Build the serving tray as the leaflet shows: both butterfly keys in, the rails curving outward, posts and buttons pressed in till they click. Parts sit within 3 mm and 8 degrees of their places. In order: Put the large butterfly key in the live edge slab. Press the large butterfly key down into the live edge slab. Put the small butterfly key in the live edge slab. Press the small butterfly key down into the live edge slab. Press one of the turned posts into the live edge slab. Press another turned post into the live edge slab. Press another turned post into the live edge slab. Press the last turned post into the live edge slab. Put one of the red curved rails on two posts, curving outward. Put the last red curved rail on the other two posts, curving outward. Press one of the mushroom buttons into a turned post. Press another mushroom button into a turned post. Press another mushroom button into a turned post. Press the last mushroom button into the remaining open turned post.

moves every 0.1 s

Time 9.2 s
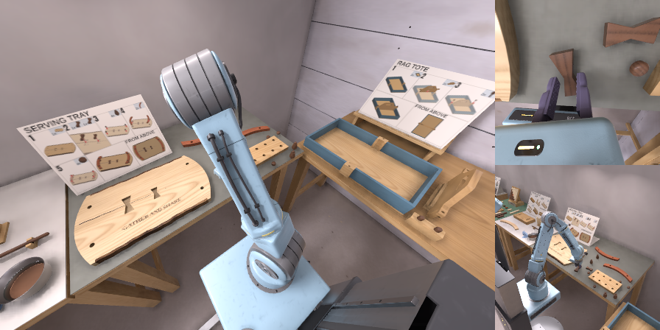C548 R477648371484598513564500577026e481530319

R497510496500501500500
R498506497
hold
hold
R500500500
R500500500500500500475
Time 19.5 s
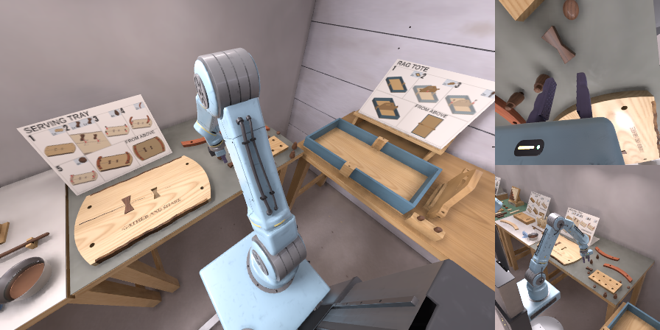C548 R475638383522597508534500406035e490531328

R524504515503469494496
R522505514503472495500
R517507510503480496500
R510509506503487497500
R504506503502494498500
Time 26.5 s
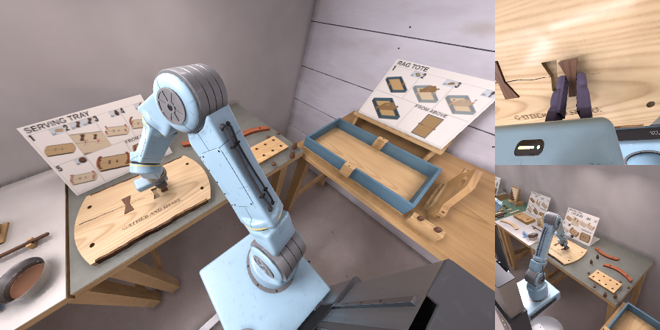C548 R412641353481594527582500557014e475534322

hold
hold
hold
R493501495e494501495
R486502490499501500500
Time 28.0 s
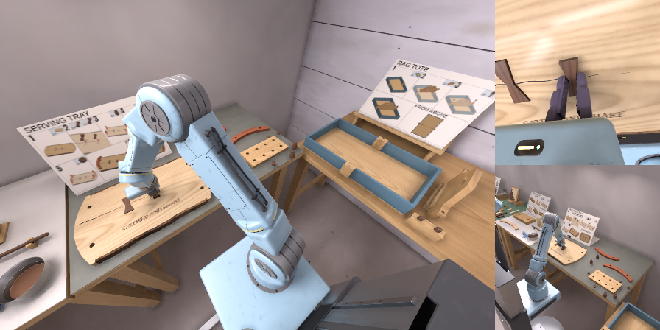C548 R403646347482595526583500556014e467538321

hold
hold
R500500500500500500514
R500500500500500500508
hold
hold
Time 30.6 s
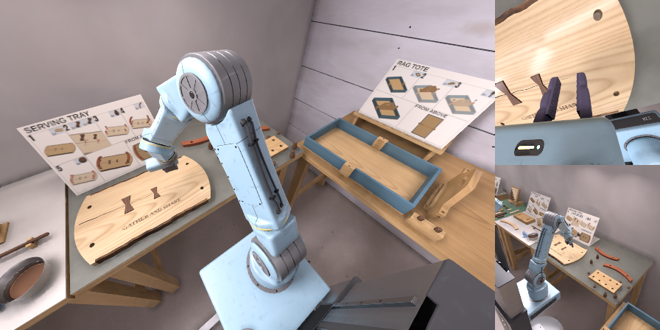C548 R425629366487595530592501540027e487529322

R543500535501511500500
R543500535500510500503
R544500536500510500503
R543501535500511500497
R542502534501510500497
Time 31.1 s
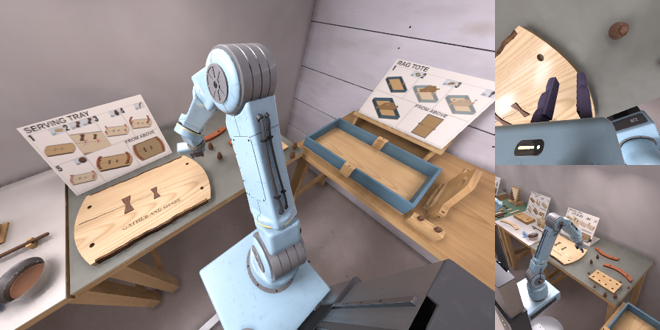C548 R449629385493594532598501520028e497528327

R542504534501510500500
R537505530500509500500
R527508522500506499500
R517510513501504499500
R507506506
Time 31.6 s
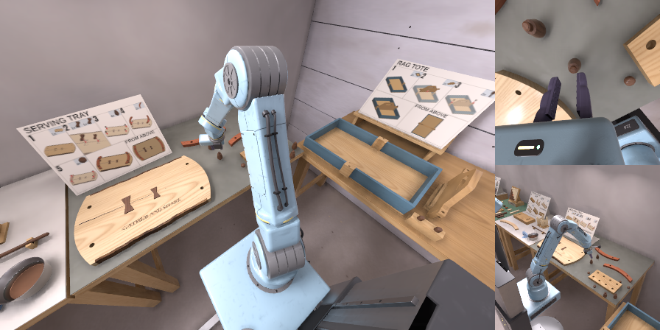C548 R467633399498594534600500506027e502530333

hold
hold
hold
hold
R499507500500500500496
R498513501500499500494
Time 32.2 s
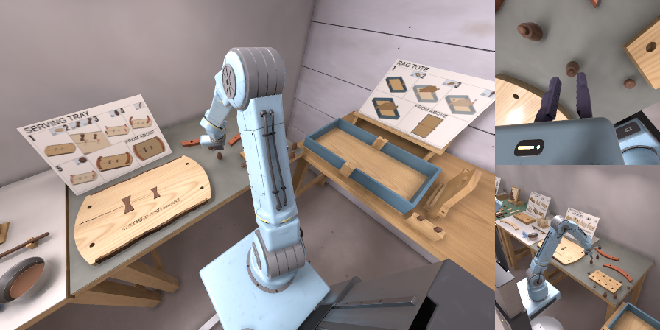C548 R467636400498594534600500506022e502531334

R496516501
R496514500500500500497
R497511500
R497507500
R498503500
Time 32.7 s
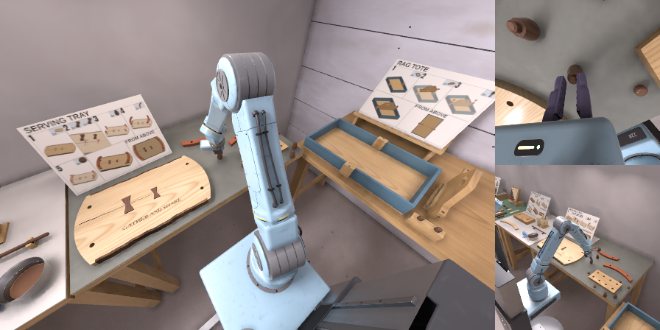C548 R465641400498594534600500506018e498534337

hold
hold
R500500500500500500482
hold
hold
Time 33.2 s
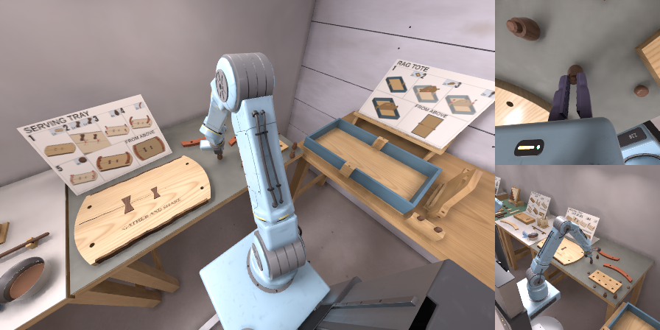C548 R465642400498594534600500506011e498534338

hold
hold
hold
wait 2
R499491499
R496482498500499500500
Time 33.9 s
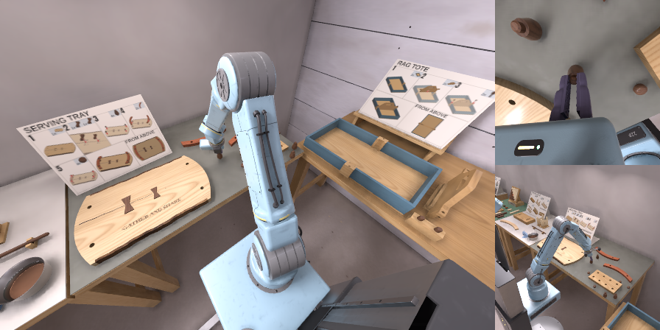C548 R465640400498594534600500506011e498533337

R486477492500496500500e503491486
R474478486500494500500e497492484
R464483481500492500500e492494487
R461491479499491500500e489498491
R460497478500491500500
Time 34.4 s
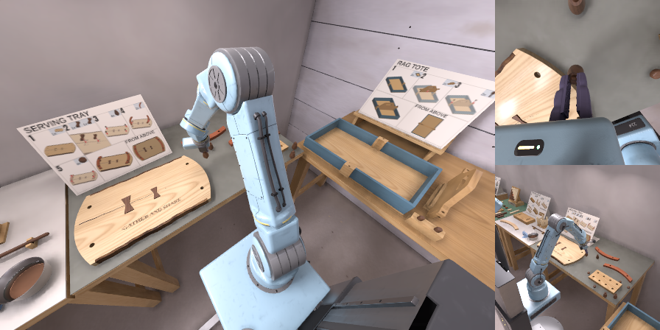C548 R450630392494594533598500518011e496530330

R459500477500490501500
R461501478500491501500
R466503481500492500500
R475505486500494500500
R485506491500497500500
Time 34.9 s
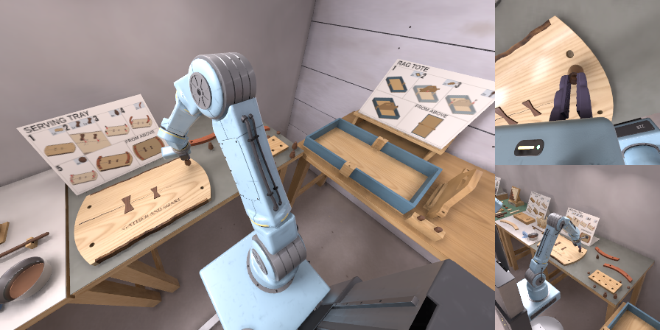C548 R431632381488594532594500534011e488532329

R493503496
R497501499500499500500
hold
hold
R498501506
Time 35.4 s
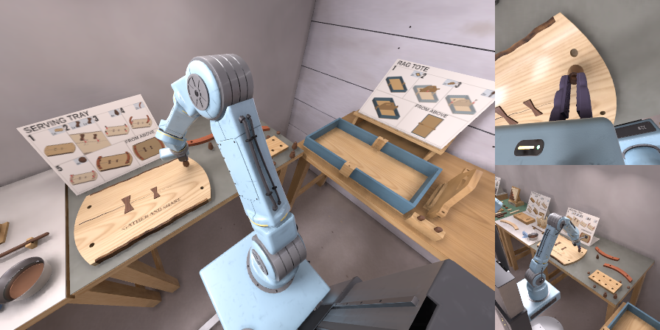C548 R429632380488594532594500535011e487532329

R496502513
R495504516
R495504514
R496505509
R498505505
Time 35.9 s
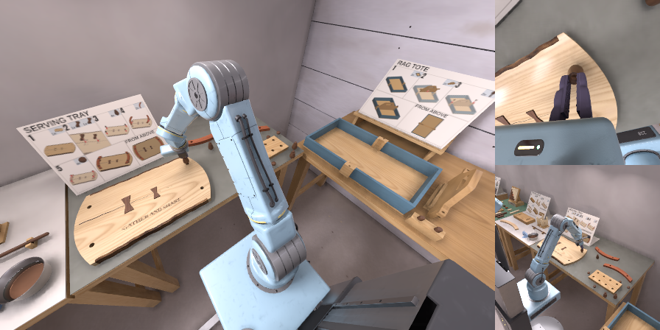C548 R427634387488594532594500535011e485536334

R499505502
R500506501
R500508500
R500510499
R500514500
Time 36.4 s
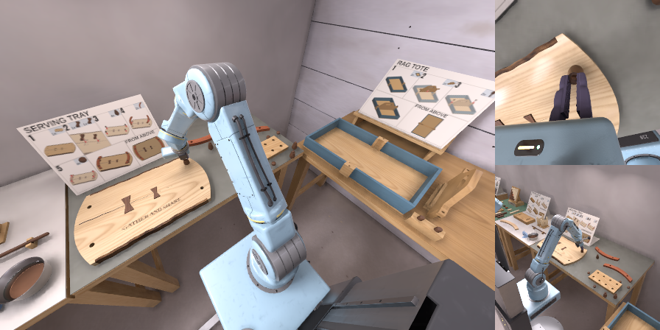C548 R426637388488594532594500535011e483537335

R500515500
R500514500
hold
R501511500
hold
R500510500
R500506500
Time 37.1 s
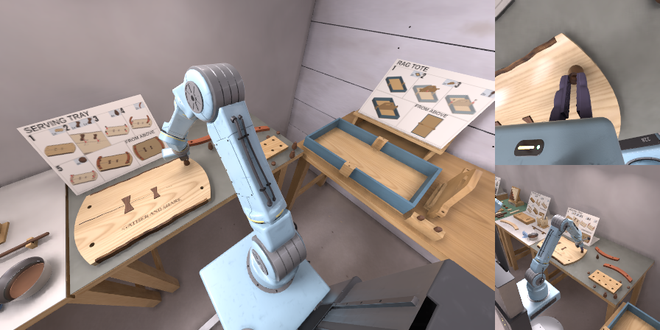C548 R426639388487594533594501535011e482538335

R501502500499500499514
R501501500499500499508
hold
R500501500500500500500
hold
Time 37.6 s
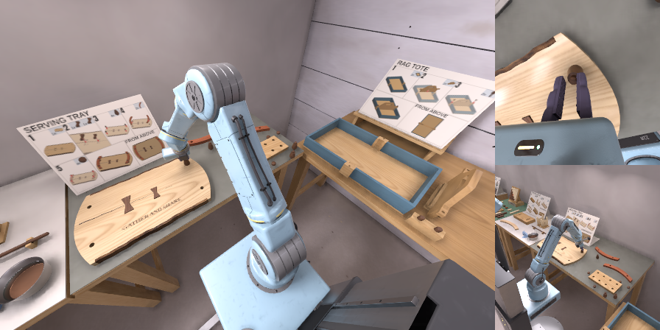C548 R427639388488594532594500535019e483538335

hold
R501497500
R502493501
R504487505500501500500
R508483510500503500503
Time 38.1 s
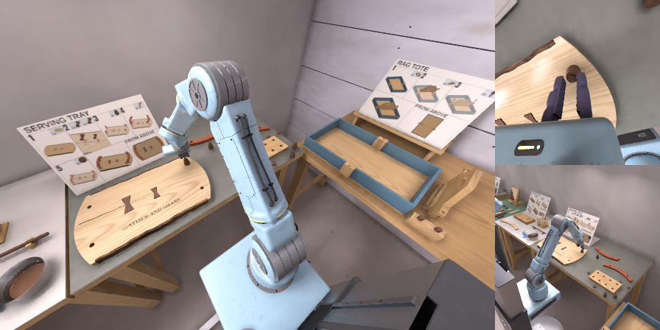C548 R428635389488594532594500534019e485537335

R517485522501506500500
R527490536501509500503
R532496542501511500500
R534499543502511500500
R531501540502510500500
